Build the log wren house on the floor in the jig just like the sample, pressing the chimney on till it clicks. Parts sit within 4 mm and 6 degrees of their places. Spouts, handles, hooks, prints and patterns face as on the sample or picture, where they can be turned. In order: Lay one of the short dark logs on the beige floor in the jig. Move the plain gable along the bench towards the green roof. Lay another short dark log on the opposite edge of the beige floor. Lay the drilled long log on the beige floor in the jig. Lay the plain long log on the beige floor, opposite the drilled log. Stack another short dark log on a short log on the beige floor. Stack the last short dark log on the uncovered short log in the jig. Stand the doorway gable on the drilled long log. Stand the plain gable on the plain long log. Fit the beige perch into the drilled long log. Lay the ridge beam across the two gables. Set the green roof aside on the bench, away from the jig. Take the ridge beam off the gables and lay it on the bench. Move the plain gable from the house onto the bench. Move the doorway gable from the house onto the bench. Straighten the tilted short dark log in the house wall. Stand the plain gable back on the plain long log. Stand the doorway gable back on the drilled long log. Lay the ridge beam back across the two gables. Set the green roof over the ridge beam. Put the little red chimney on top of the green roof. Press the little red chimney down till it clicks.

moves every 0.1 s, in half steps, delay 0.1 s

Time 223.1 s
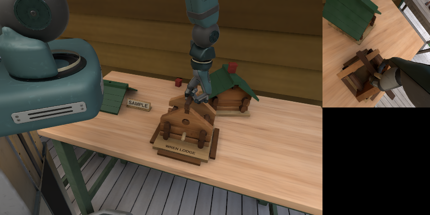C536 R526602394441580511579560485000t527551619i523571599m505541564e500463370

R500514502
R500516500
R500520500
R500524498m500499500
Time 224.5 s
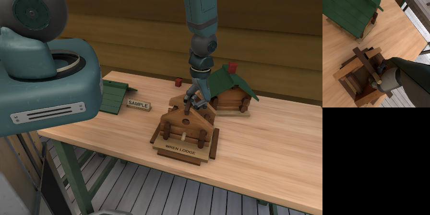C536 R526608394442580511579559487000t527548619i523569599m506540562e504468372

R498502502
R498502500
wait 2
Rt498489504m499499501
Rt492477507m498499501
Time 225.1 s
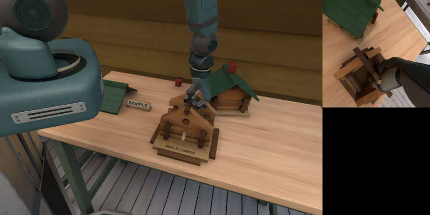C536 R526608394441580511579560487000t527549619i523569599m506541563e504468372

Rt488471507m498499502
Rt487473503
Rt492485501
Rt502507499m501501501
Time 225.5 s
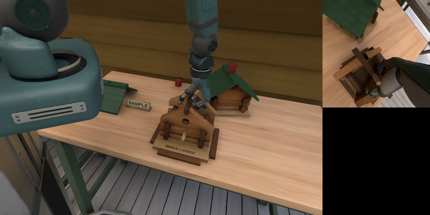C536 R526608394441580510579560487022t514517626i523569599m504539564e504468372

Rt508519498m503502501
Rt508517498m503502500
Rt505508499m503501500
Rt502501500m501500500
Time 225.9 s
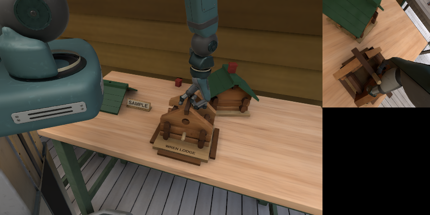C536 R526608394441580510579560487008t521532624i523569599m507541564e504468372

Rt501500500m499498500
Rt501502500m496497500
Rt501504499m496497501
R500496500m495499501
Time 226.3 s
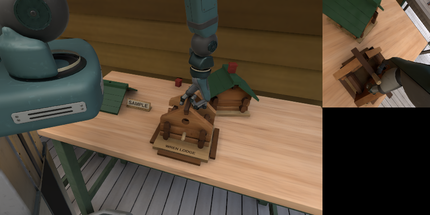C536 R526609394441580510579560487006t522533624i523569599m506540564e504468372

R500492500m497501501
R500482498500500500500m500502500
R500474496m503502500
R502472496t498500500
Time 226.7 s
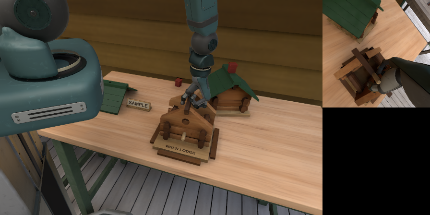C536 R526607394441580510579560487002t523537624i523569599m502540564e503466371

R500478496t496500501m502500500
R500486498t494500501
hold
Rt497500500
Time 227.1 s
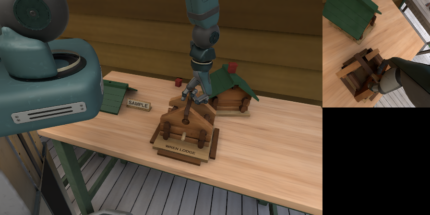C536 R526602393441580511579560487003t519537624i523569599m505540564e500463369

Rt498500500
Rt499501499
R500490500
R500478500t500501499
R500458500
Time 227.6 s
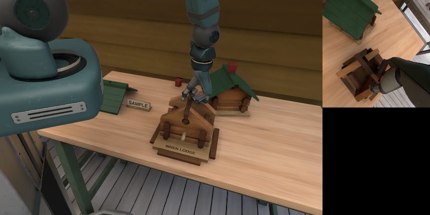C536 R526601393441580510579560487002t516538624i523569599m505540564e499462369

R500444500
R498442502500506500500
R496450506500514500500
R496466510500524502500t499500501
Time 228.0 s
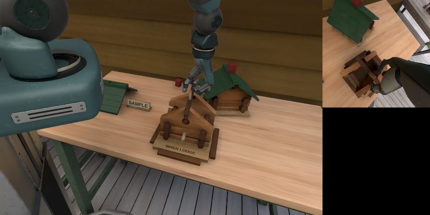C536 R526590393442580512579560484001t516538623i523569599m505540564e492455365

R493478512500532502500
R491488514500538500500t500499501
R489490516500540500500
R489492516500540500500t500499500
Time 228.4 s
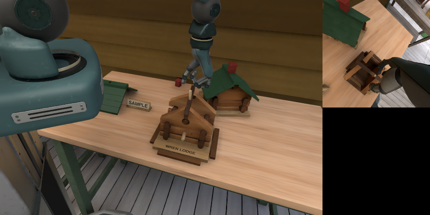C536 R525586396445580524574560469002t515538624i523569599m505540564e489453365

R489492516500540500500
R489496516500542500500
R489498518500542500500t500502499
R487498519500540500500
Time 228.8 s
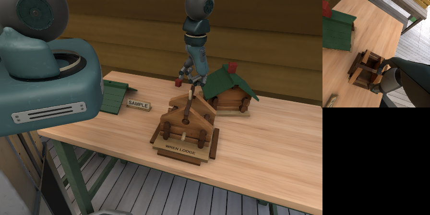C536 R523584400454580539562560449003t515537624i523569599m505540564e486451365

R487498519500540500500
R487500519500540500500
R487500519500542500500
R487500519500540502500t500499500
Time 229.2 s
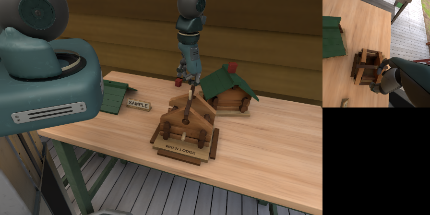C536 R521584405469580552542560432001t515539623i523569599m505540564e483450368

R487502521500540502500t500499501
R487510521500540500500
R487520521500542500500
R487536523500542500500t500499500
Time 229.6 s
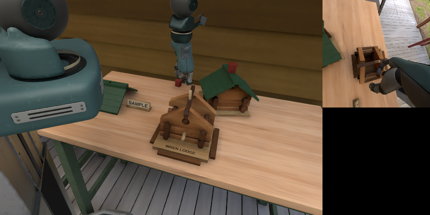C536 R519586410486580559520560423002t515538624i523569599m505540564e482451371

R487550523500540500500t500499500
R487558525500540500500
R489560526500542500500t500502499
R487560525500542500500
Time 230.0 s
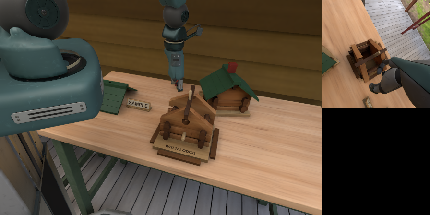C536 R517595414501580560499560420003t515537624i523569599m505540564e485456378

R487560523500540500500
R489560524500536500500
R491556522500534500500t500499500
R493546516500524500500
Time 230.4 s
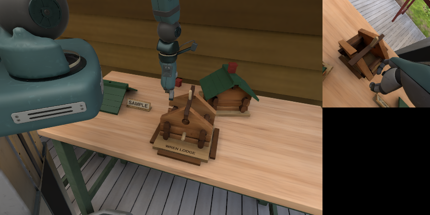C536 R515607419518580557476560424001t515539623i523569599m505540564e488466388

R496532508500514500500t500499501
R498516502
hold
Rt500499500
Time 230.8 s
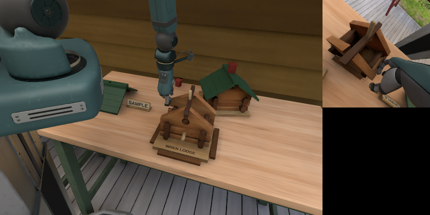C536 R514614422525580555467560427002t515538624i523569599m505540564e490472393

Rt500499500
hold
Rt500502499
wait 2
R500506498500502500500
R502512498
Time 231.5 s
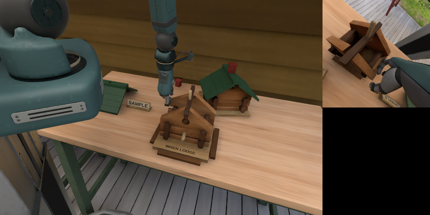C536 R514614422525580555467560427001t515539623i523569599m505540564e490472393

R504520498500504500500t500499501
R504524498500504500500
R502524498500504500500
R502522498t500499500
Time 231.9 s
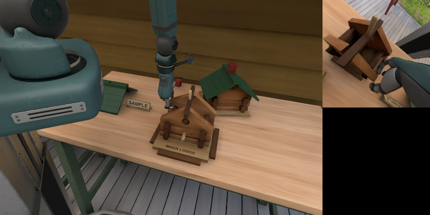C536 R515619421526580554465560428002t515538624i523569599m505540564e492476395

R502518498t500499500
R502514498
R500508496
R498504492t500502499
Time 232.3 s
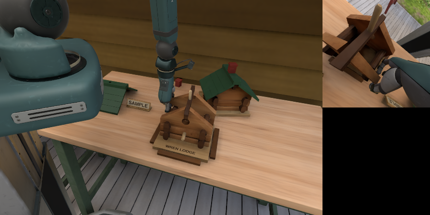C536 R515622421526580554465560428003t515537624i523569599m505540564e493478396

R496502492
R496500492t501502499
R498500492
R498500492
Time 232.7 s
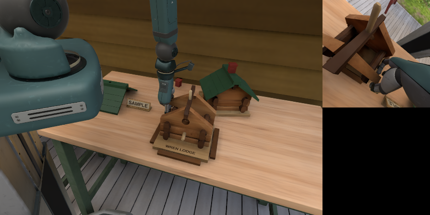C536 R515623420526580554465560428001t515539623i523569599m505540564e493478396

R498500494
R498500496t500499501
Rt500501499
Rt502500499
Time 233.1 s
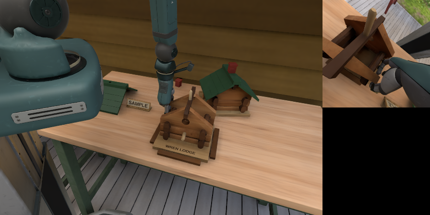C536 R514623418526580554465560428001t516538623i523569599m505540564e493478396

Rt501497499
Rt501496500
Rt500501499
Rt499504499
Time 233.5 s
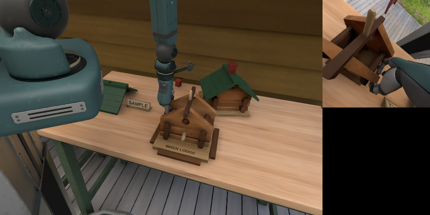C536 R514623418526580554465560428004t517536622i523569599m505540564e493478396

Rt499504500
Rt499504500
Rt503507498
Rt502504498
Rt502501499
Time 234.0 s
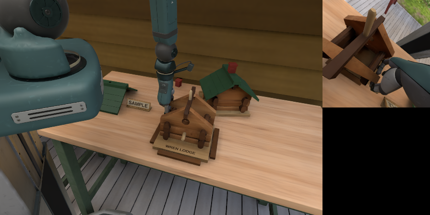C536 R515623418526580554465560428000t516541622i523569599m505540564e493478396

hold
hold
Rt500484502
Rt503492502
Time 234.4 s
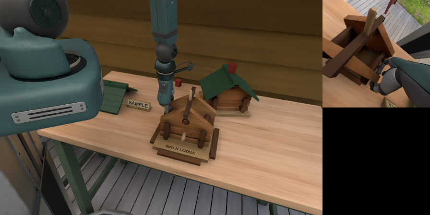C536 R514623418526580554465560428002t518537622i523569599m505540564e493478396

Rt502494501
Rt498501501
hold
Rt497503500
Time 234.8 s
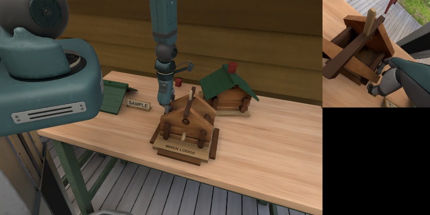C536 R514623418526580554465560428008t518532624i523569599m505540564e493478396

Rt498502499
Rt499501500
hold
Rt500500499
Rt500499500
Rt500500499
R500498500
R498490500t500501500
R496480498t500500501
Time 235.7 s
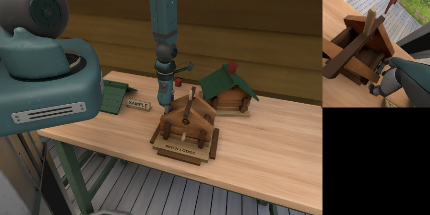C536 R514623418526580554465560428006t516534623i523569599m505540564e493478396

R496464496500498500500
R498450494500494500500t500501500
R504440492500484500500t500500499
R511438488500476500500
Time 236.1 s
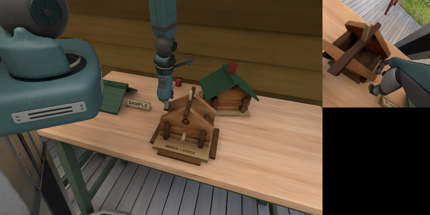C536 R514616418525580554466560428006t516534624i523569599m505540564e491472393

R517438485500468500500t500499500
R519440483500464500500
R519442483500462500500
R519442485500460500500
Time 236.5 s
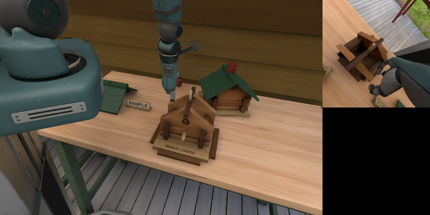C536 R517601414511580559485560422006t516533623i523569599m505540564e487460381

R519444485500460500500t500502499
R519446485500462500500
R521456485500462500500t500501500
R521466487500460500500
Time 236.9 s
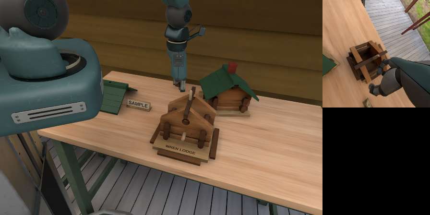C536 R519591412496580560505560420005t516535622i523569599m505540564e485454375

R519480489500460500500t500499501
R519492489500460500500t500499501
R519498489500460500500t500498501
R519500487500462500500t500499500
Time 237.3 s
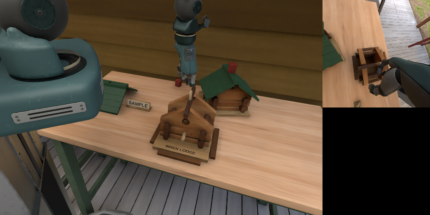C536 R523586408477580556530560426006t516534624i523569599m505540564e486453370

R517504489500462500500
R517508489500460500500
R518514491500460500500t500501500
R518522491500460500500t500501500
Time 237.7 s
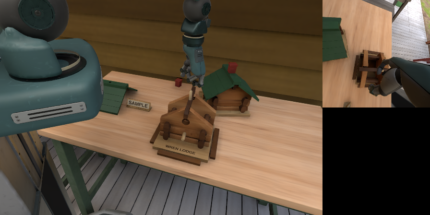C536 R526587406464580548547560435007t516533624i523569599m505540564e488454369

R516528491500462498500t500499500
R514528491500462498500t500499500
R514528491500464500500
R514526493500466500500t500501500
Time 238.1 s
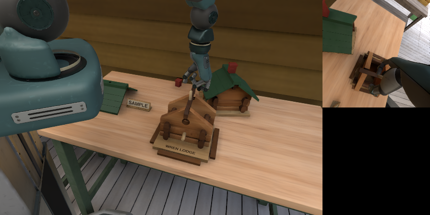C536 R529593403451580535565560454007t516533624i523569599m505540564e495459371

R510520494500474500500
R506514496500482500500
Rt500499500
hold
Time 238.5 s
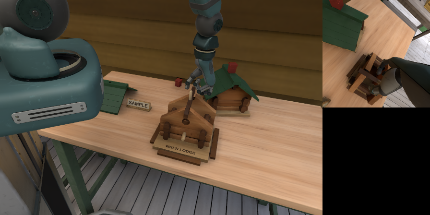C536 R531597402446580526572560465006t516534624i523569599m505540564e498462371

R500500500
Rt500501500
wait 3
R500510500t500499500
R502522500
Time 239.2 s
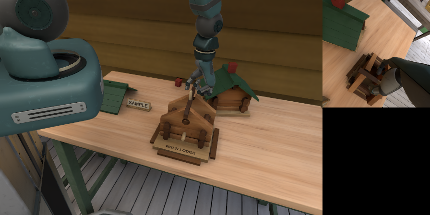C536 R531597402446580526572560465006t516534624i523569599m505540564e498462371

R502536500
R504542500t500501500
R502538498
R502530498
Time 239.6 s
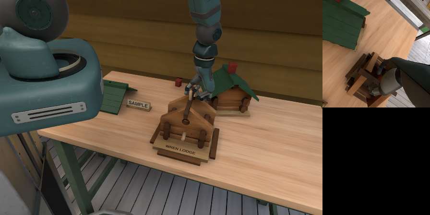C536 R531604402445580526572560465006t516534624i523569599m505540564e503468374

R502520498t500499500
R504510498
R506502498
R504500498
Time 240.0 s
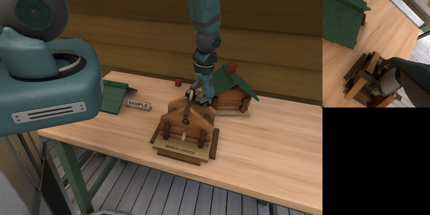C536 R532608402446580526572560465006t516533624i523569599m505540564e504470374

R502500498t500501500
R502500498
R502500500
hold
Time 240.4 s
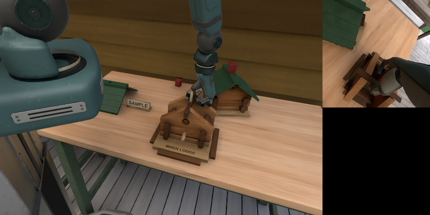C536 R532608401446580526572560465006t516534624i523569599m505540564e504470374

Rt500495500
Rt500498499
Rt500501499
hold
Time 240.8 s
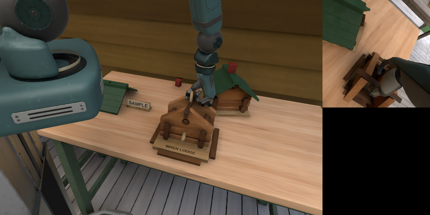C536 R533608401446580526572560465007t516532623i523569599m505540564e504470374

Rt500503499
Rt500502500
Rt500502499
Rt502498500
Rt502493500
R500496500
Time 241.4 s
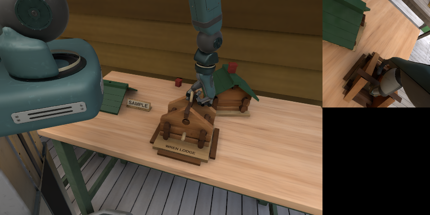C536 R532608402446580526572560465007t517533622i523569599m505540564e504470374

R498480502t497495500
R494458502t493499500
R494426502t493500499
R496402502
